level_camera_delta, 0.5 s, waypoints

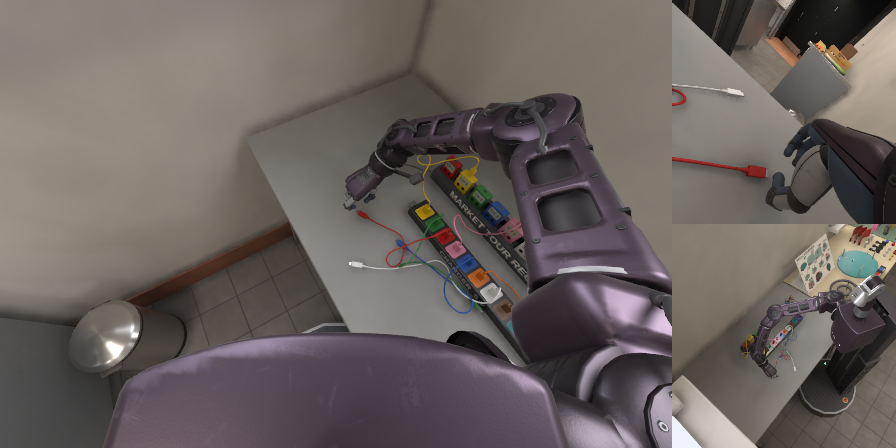R 60 594 357, -3 100 -1, -88 -3 -48, 13, tips 14 21 91, 14 58 92, 5 36 62, -8 34 56, -18 33 50. Base. Head 0 63. Camera 1434, 0 89 45, 100 0 0

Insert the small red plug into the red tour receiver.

R499502498499446500501t500500499i500499499m499500500r500500499l500500500 B500500500 E501500
